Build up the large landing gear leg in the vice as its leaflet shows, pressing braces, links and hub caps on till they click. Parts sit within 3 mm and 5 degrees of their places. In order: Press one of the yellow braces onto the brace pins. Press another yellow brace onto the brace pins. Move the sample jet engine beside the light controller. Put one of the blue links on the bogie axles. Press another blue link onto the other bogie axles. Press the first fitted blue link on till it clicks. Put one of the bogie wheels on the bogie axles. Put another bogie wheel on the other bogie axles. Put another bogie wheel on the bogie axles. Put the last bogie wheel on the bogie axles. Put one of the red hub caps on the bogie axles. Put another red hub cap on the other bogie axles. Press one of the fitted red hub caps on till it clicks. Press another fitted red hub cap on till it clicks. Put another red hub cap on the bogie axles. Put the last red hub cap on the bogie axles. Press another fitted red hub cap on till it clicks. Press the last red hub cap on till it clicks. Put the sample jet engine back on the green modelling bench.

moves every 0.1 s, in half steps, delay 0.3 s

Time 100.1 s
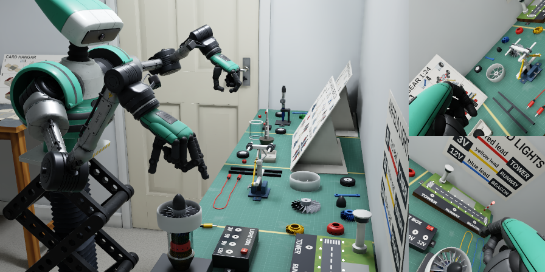C518 R485597487501600500594499465074t515488623i516606624m505548592r490540566l478539559e414611523 L517594663500600500412500548010t517471606i518435608m506457574r490460566l478461560e460578745

Rm500500498
R499500502t500506502i500498501
R503498535500496500500t501513501i500493501
R507496579500488500500t501515500i500488501e484508498
R508496606500484503500t500512495i500488498e467500487
R508496610500484503500t500510490i500488491e465490480
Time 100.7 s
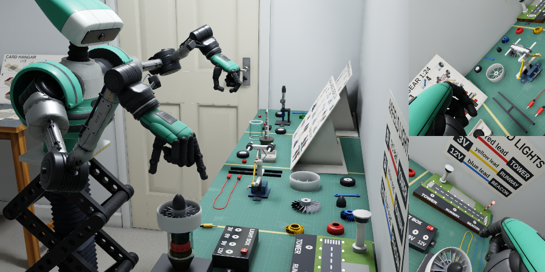C518 R485597487501600500594499465067t515491624i515603625m506544574r490540566l478539559e414611524 L517594663500600500412500548010t517471606i518435608m506457574r490460566l478461560e460578745

R509496609502484501500t500511484i500487483e469484478
R509498609503482500500t501510487i501489485e475476477
R509498609503482500500t501512492i501490492e480470480
R509496609503484500500t501510497i501490498e489464481
R509494609503484500500t501511499i501489500e504468488
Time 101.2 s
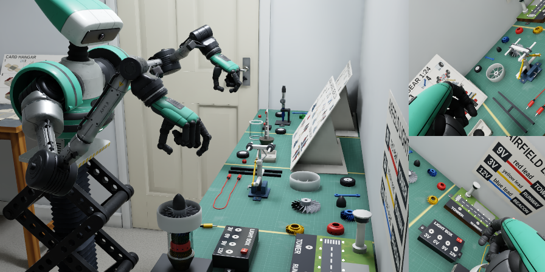C518 R487596515500600498598500479033t516514611i515580612m506544574r490540566l478539559e407610520 L517594663500600500412500548010t517471606i518435608m506457574r490460566l478461560e460578745

R509496609504482501500t499500499i500499499e526486503
R509496609503482500500t499494500i500499500e540494511
R510496607503484500500t500498500i500497500e540488511
R507498572502490501500t501502501e528488507
R501498528t501504500e512496504
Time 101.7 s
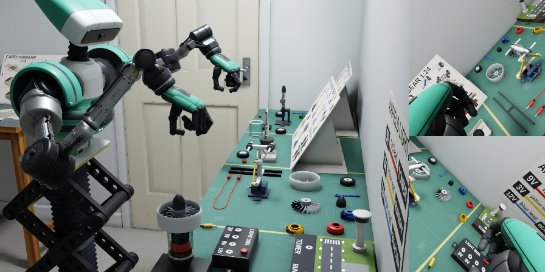C518 R490595544500600499600500495016t516525606i517569607m506544574r490540566l478539559e407603517 L517594663500600500412500548010t517471606i518435608m506457574r490460566l478461560e460578745

Rt500504500i500499500
R500498497t500504500
Rt500501499i500498499
Rt500499500i500499500 B502501505
Rt500501499i500498499 B506503514
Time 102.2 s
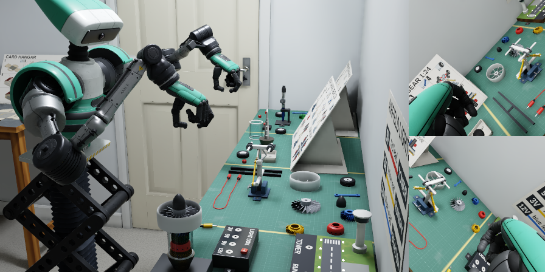C518 R490595557499600500600501501013t517526606i517565608m506543574r490540566l478539559e414601519 L517594663500600500412500548010t517471606i518435608m506457574r490460566l478461560e460578745

Rt501507498i501493497m500500498r500501498l501501498 B511505525
Rt500500501i500501500m500500501r499500500l501500500 B515507537
Rt500500501m500500501r500500501l500500501 B519509548
Ri499504502r500500501 B523511557
B527513564
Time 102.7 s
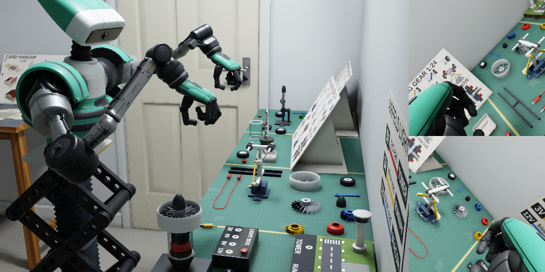C518 R498595563500600500600500506006t517531605i518560606m506543573r490540565l479539558e421601521 L519594671501600500410501543010t517471606i518435608m506457574r490460566l478461560e458578749

B529515571
B531516576
B532516578
B532516578
B531516577
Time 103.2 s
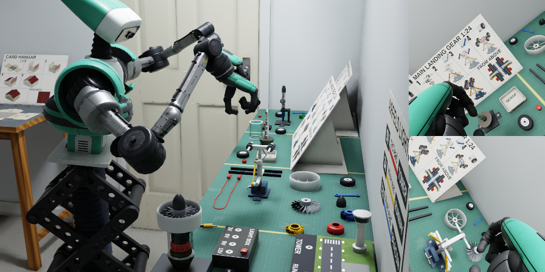C518 R528595595499600500596501529010t517530606i517565608m506543574r490540566l478539560e460601535 L523594705500600500402500521010t517471606i518435608m506457574r490460566l478461560e447578766

B530516575
B528514570
B525513562
B522511554
B519509545
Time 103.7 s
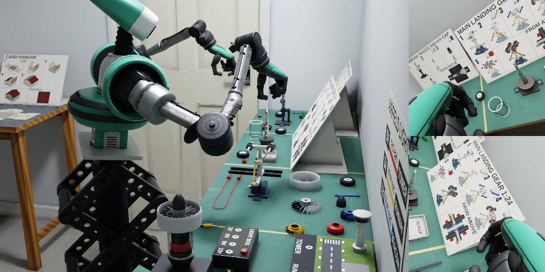C518 R553595642499600499583501555010t517530606i517565608m506543574r490540566l478539560e505601566 L517594746500600500400500493010t517471606i518435608m506457574r490460566l478461560e426578783

B514506534
B509504522
B505502511
hold
hold
